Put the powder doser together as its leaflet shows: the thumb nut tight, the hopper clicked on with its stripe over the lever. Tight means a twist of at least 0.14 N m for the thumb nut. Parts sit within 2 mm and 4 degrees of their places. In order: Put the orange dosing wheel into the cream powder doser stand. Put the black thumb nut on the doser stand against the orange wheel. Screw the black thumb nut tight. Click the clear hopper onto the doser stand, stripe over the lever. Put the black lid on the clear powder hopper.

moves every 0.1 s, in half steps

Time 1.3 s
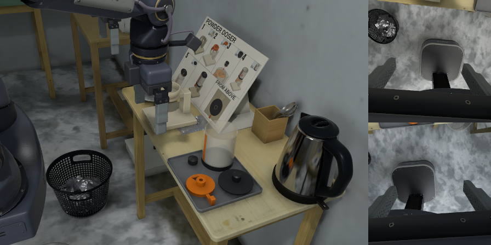C534 R489605406500600500543500410110e438521352 L453603491500600500543500410110e379520489

R497498499 L497498499
B501501505
B504504518
B507508536
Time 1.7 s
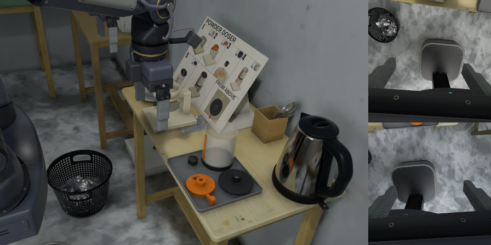C534 R489605411500600500546500411110e439521354 L451603495500600500546500411110e377520490

B510511551
B512513562
B514515569
B513514567
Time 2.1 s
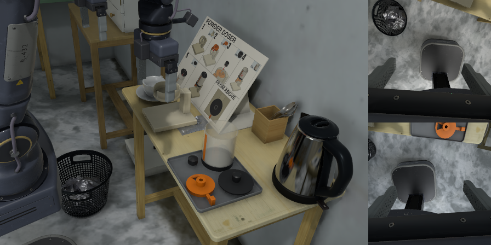C534 R489605435500600500559500419110e450521372 L439603512500600500559500419110e366520496

B512513561
B509511549
B507507533
B503503516
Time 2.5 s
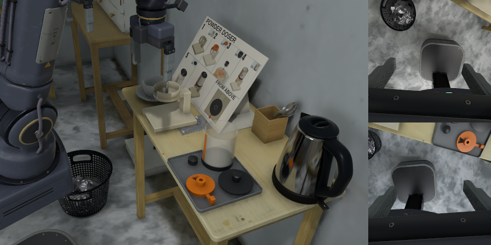C534 R486605457500600500570500429110e456521389 L424603526500600500570500429110e355520499

hold
R501500496
hold
hold
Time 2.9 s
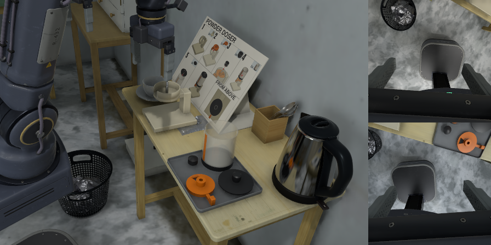C534 R486605458500600500571500429110e456521389 L424603526500600500571500429110e354520499

hold
hold
R509516490500498500500
R525536482500496500460
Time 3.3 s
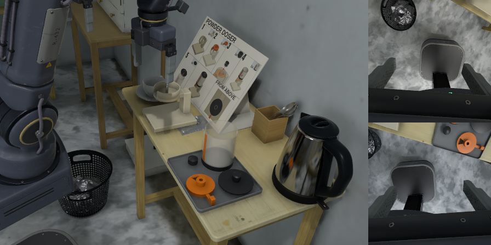C534 R487607457500600500571500430110e456521390 L424603526500600500571500429110e354520499

R544562474500488500460
R555580465500482500460
R560592461500476500460
R562592460502472499460
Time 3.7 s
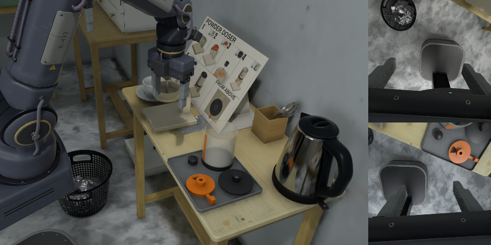C534 R499624450499600500580500441070e462524393 L424603526500600500571500429110e354520499

R562594460501472497500
R562596460501472497500
R562598460499472498500
R560598461500472500500
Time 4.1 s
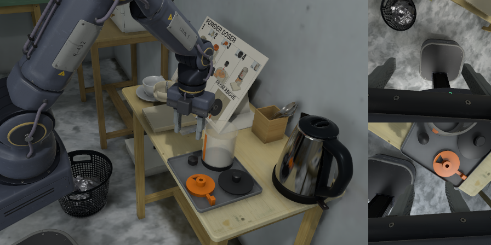C534 R511642443500600500590500456050e475531398 L424603526500600500571500429110e354520499

R555594465502474499500
R550592467501478497500
R533572480499488498500
R517552489499496498500
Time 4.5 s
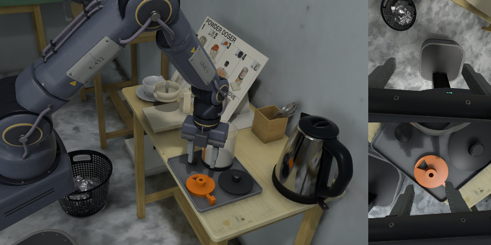C534 R521663436499600500595501470050e487541401 L424603526500600500571500429110e354520499

R505524496
hold
hold
hold
R498498501
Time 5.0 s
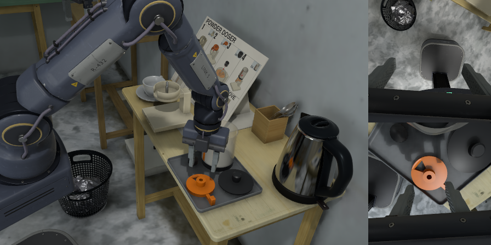C534 R522665436500600500595500470050e489543402 L424603526500600500571500429110e354520499

hold
hold
R496496501
hold
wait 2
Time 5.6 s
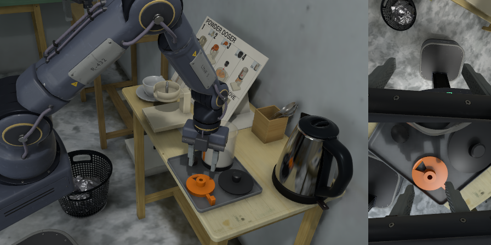C534 R522664436500600500595500470050e489543402 L424603526500600500571500429110e354520499

R497520499500498500500
R499544498
R499558498
R499556498
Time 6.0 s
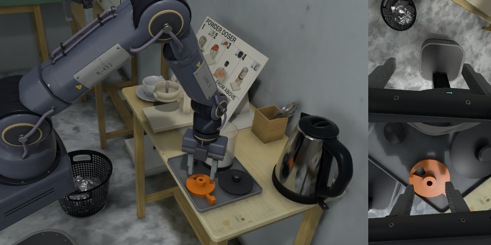C534 R522674436500600500596500471050e492548404 L424603526500600500571500429110e354520499

R497546499
R497532499
R498516501
hold
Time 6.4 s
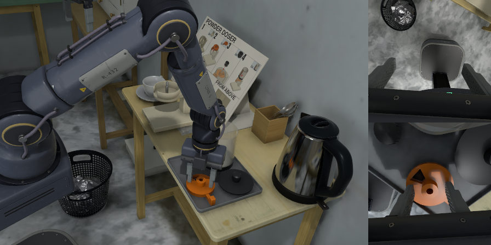C534 R522680436500600500596500471050e496553407 L424603526500600500571500429110e354520499

hold
R497498499
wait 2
R500498500500500500460
R500498500500500500460
R497500499500500500460
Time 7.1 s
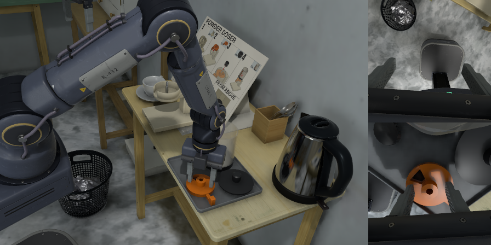C534 R522679436500600500596500471050e496553407 L424603526500600500571500429110e354520499

hold
hold
R498498501500500500460
hold
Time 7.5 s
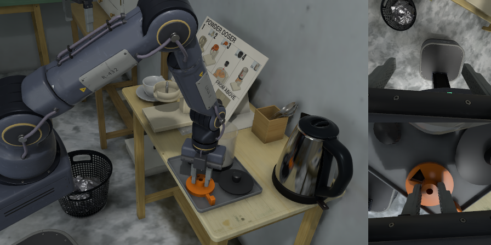C534 R522680436500600500596500471026e496553407 L424603526500600500571500429110e354520499

hold
hold
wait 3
R499476498
R499454498
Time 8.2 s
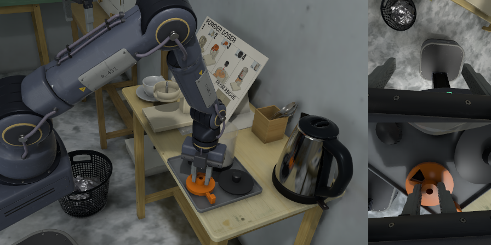C534 R522677436500600500596500471026e495552406 L424603526500600500571500429110e354520499

R498436501
R497428503500502500500
R494410513500514500500
R489398528500528500500
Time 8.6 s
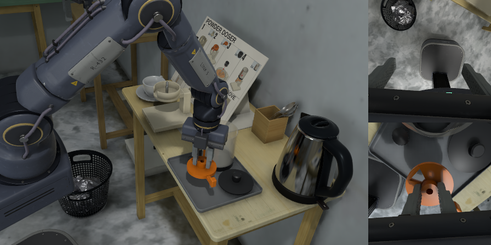C534 R521661438500600500594500465026e488543402 L424603526500600500571500429110e354520499

R480394552500544500500
R475404571500554500500e459464515
R470420587500560500500
R467436597500560500500
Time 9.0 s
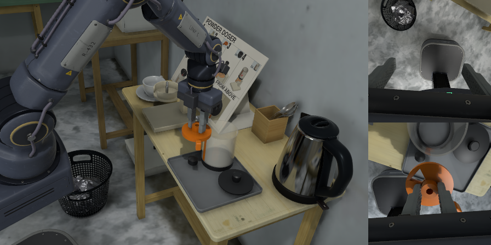C534 R516642453500600500573500432026e479534405 L424603526500600500571500429110e354520499

R464450607500562500500
R460458612500562500500
R460468612500562500500
R461476614500562500500
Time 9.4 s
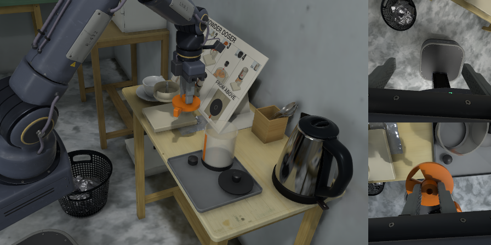C534 R508634477500600499536499407026e474533418 L424603526500600500571500429110e354520499

R459484617500564500500
R458490619500564500500
R459496617502562499500
R461502616502560499500
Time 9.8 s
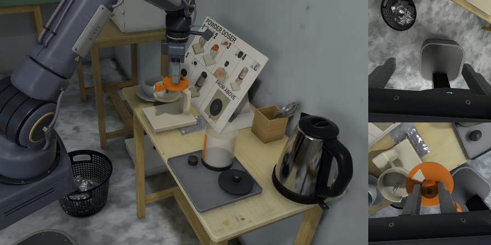C534 R500633502499600499492499400026e470538437 L424603526500600500571500429110e354520499

R463510609500550500500
R465518602500540500500
R473524573502522499500
R485524540502508499500
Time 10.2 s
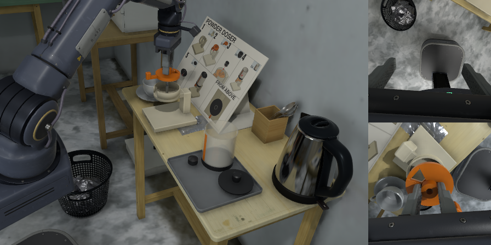C534 R494637520499600499468499405026e465548453 L424603526500600500571500429110e354520499

R495514515502502499500
hold
hold
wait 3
R501500496
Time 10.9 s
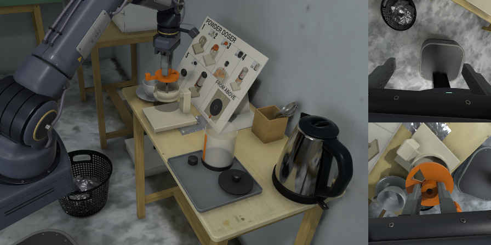C534 R493638521500600499468499405026e465550455 L424603526500600500571500429110e354520499

hold
R501498496
hold
hold
R499510498
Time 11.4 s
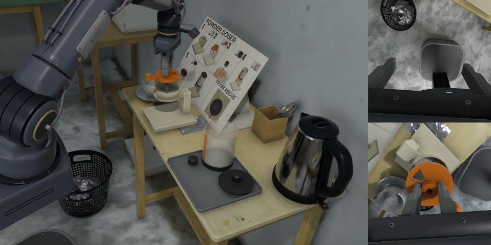C534 R494638521500600499468499405026e465550455 L424603526500600500571500429110e354520499

R499522496501502497500
R499532496
R499532498
R499532498
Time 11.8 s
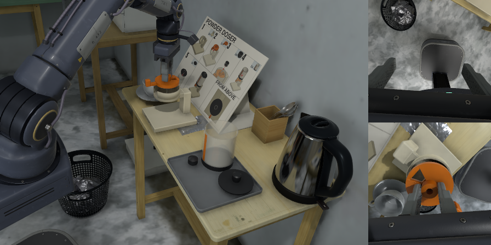C534 R494644521501600499467500405026e465552456 L424603526500600500571500429110e354520499

R499530498
R499528498
R499526496
R499524496
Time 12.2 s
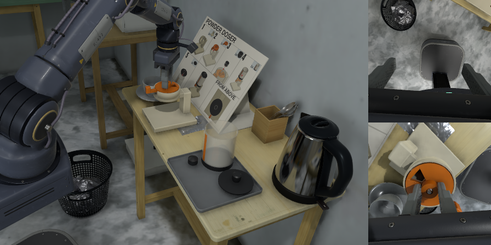C534 R494651521501600499467500405026e466554458 L424603526500600500571500429110e354520499

R499520498
R499512498
hold
hold
R499500498500500500516
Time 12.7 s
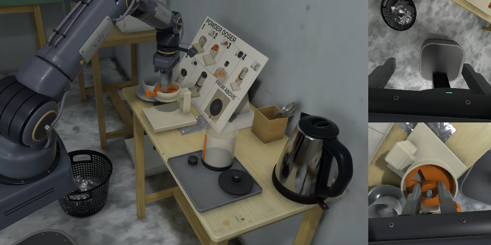C534 R494654521501600499467499406026e466556459 L424603526500600500571500429110e354520499

hold
hold
hold
hold
hold
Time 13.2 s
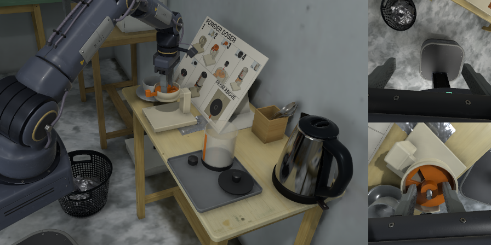C534 R494654521500600499467499406042e466556459 L424603526500600500571500429110e354520499

R499486498
R499466498
R501448491500490500500
R506444476500472500503
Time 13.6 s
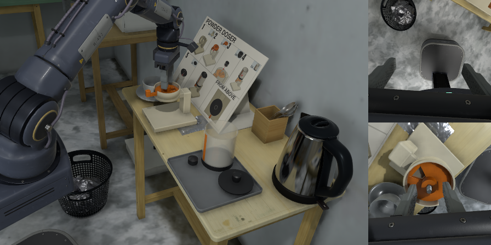C534 R494648520501600499470499405042e466553457 L424603526500600500571500429110e354520499

R513454459500446500500
R521470446501422502500
R522486439501404502500
R523498434500396500500e545486441
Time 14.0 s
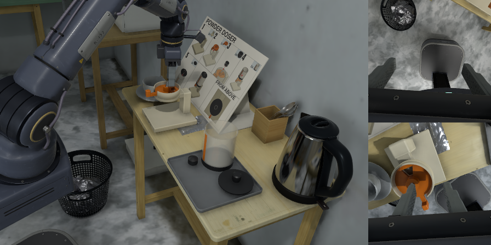C534 R497641512500600500512500401045e471546446 L424603526500600500571500429110e354520499

R522504437498396501500
R524508436498394501500
R522514437500394500500
R520516437500394500500
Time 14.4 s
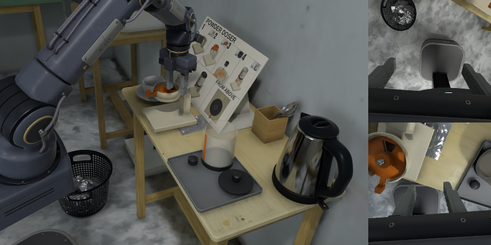C534 R502643498500600500582500443045e479544434 L424603526500600500571500429110e354520499

R521518439500394500500
R521520441500396500500
R521522439500396500500
R521524439500394500500
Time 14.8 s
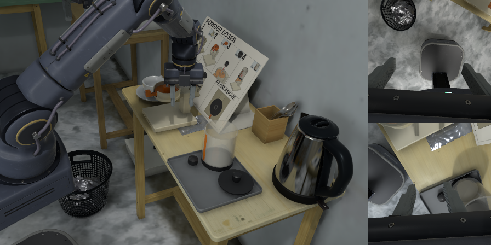C534 R506647487500600500600500507045e486545423 L424603526500600500571500429110e354520499

R520526444500396500500
R521528441500394500500
R519528442500394500500
R518530444500396500500
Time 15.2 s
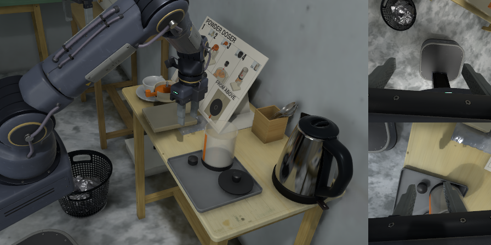C534 R512654473500600500560500580045e491548413 L424603526500600500571500429110e354520499

R518534444500402500500
R518538444500416500500e527530456
R515540452500438500500e524528466
R511540466499466498500e519526482
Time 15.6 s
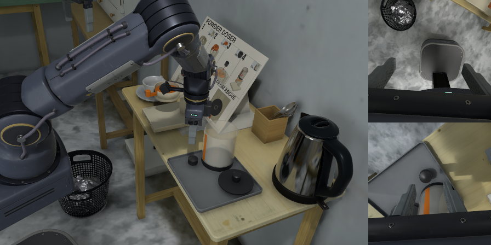C534 R516662462500600500504500600045e497554404 L424603526500600500571500429110e354520499

R505528485499488498500e511518496
R500512494e504510501
R499500498500500500500e501502502
R497498499
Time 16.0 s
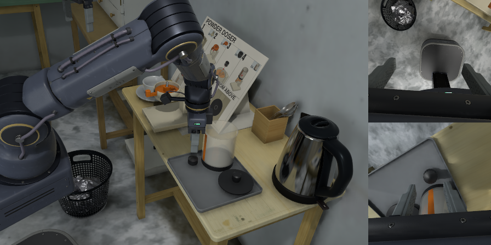C534 R516666460500600500498500600045e498556403 L424603526500600500571500429110e354520499

hold
hold
hold
R498498501
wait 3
R498514501
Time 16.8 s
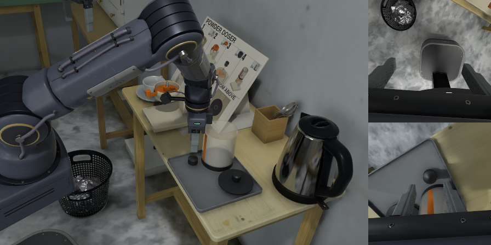C534 R516666460500600500499500600045e498556404 L424603526500600500571500429110e354520499

R498530501
R498540501
R498542501502498499500
R498540501
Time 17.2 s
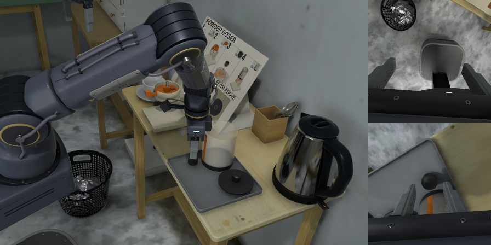C534 R516673461500600500498500600045e500560406 L424603526500600500571500429110e354520499

R499536498
R500528500
R499522498
R497512499
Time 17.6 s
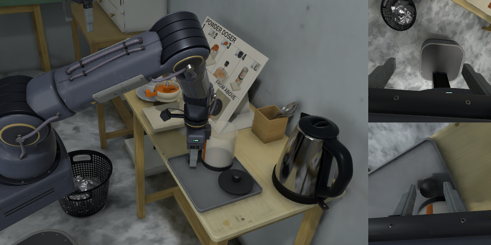C534 R516680461500600500498500600045e502565408 L424603526500600500571500429110e354520499

R497504499
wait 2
R498498501500500500460
R498498501500500500460
R497498499500500500460
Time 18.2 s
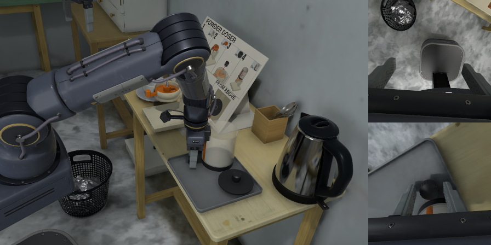C534 R516681461500600500498500600045e502565408 L424603526500600500571500429110e354520499

hold
R499498498500500500461
hold
hold
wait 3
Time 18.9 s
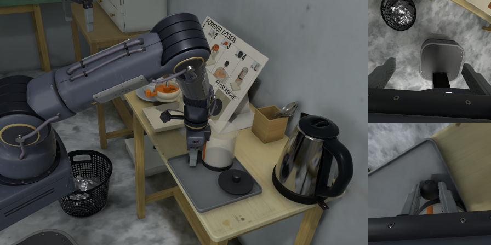C534 R516681461500600500498500600029e502565408 L424603526500600500571500429110e354520499

R498478501
R496458506
R487440528500490500500
R479436552500480500500
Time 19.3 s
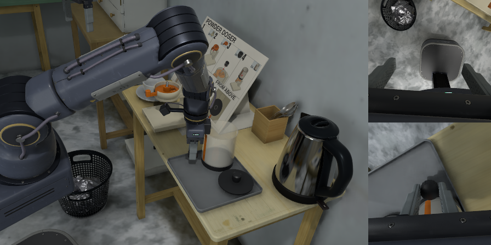C534 R515674463500600500495500600029e501561408 L424603526500600500571500429110e354520499

R470428577499464498500
R466430587499450498500
R463428597500442500500
R462430599498440501500
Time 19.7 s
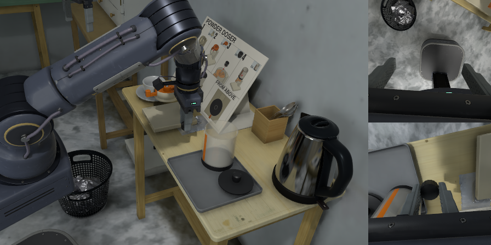C534 R510661478501600500469500595029e497558415 L424603526500600500571500429110e354520499

R460434600498440501500
R458436602500442500500
R458438602500442500500
R460442602500442500500
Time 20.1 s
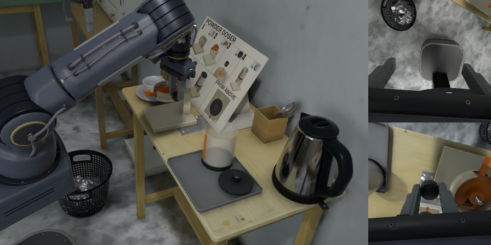C534 R502647499500600499432500574029e494560429 L424603526500600500571500429110e354520499

R463452597500452500500
R467464584502464499500
R475484560502480499500
R486502533500492500500
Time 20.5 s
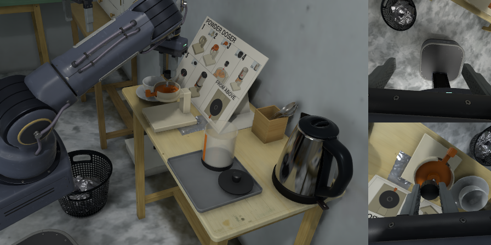C534 R495638518500600499412500548029e488564443 L424603526500600500571500429110e354520499

R494508513
hold
R499498498502500499500
hold
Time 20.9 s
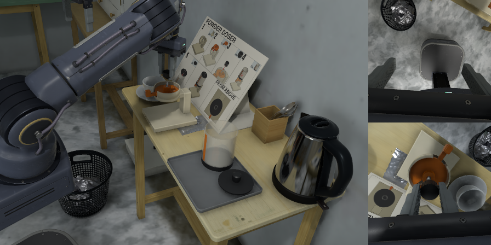C534 R493640521500600499412500547029e488565445 L424603526500600500571500429110e354520499

hold
hold
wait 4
R501508496e508512499
R500518494
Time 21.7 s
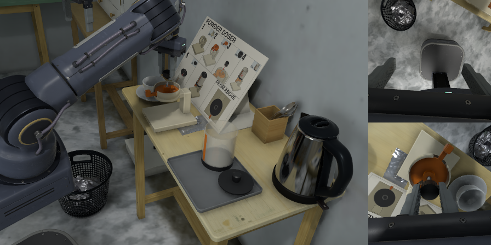C534 R494640521500600500412500547029e488566444 L424603526500600500571500429110e354520499

R500524494
R499524496
R497524499
R499520498500508500500
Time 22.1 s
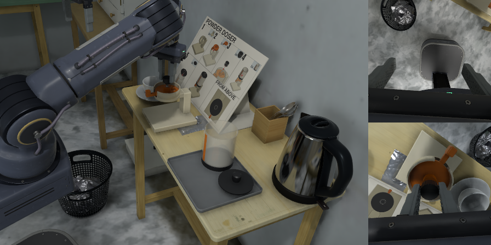C534 R494645520500600499412500547029e489568445 L424603526500600500571500429110e354520499

R499512498500550500500
R497506499500596500500
R497506499500620500500
R497506499500626500500
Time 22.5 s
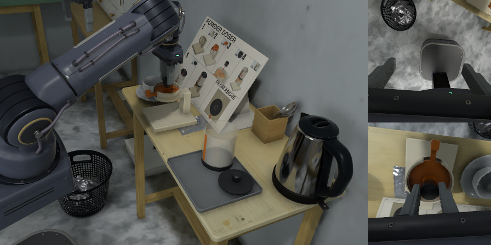C534 R493646521500600500451500587029e487566446 L424603526500600500571500429110e354520499

R498506501500622500500
R500506500500626500500e487492511
R500506500499626498500
R500506500499628498500
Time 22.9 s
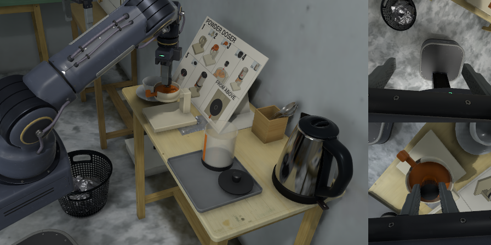C534 R493646521500600500525500597029e484563447 L424603526500600500571500429110e354520499

R500506500500624500500
R502506499500624500500
R502506499500626500500
R502506499499628498500
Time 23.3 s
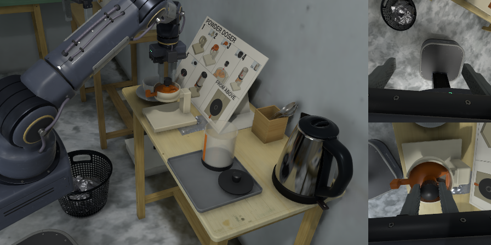C534 R494646521500600500595500531029e480559450 L424603526500600500571500429110e354520499

R501506497499626498500e483494511
R501506497501626497500
R503506497502622499500
R503506497500624500500
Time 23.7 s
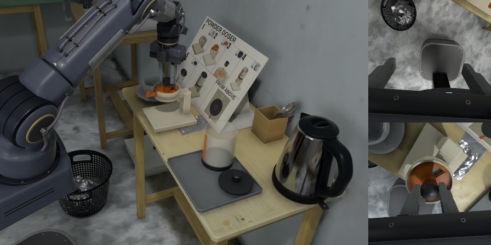C534 R494646521500600499584499446029e476557452 L424603526500600500571500429110e354520499

R501504496499626498500
R501504496499626498500
R501504496499626498500
R501504496499626498500
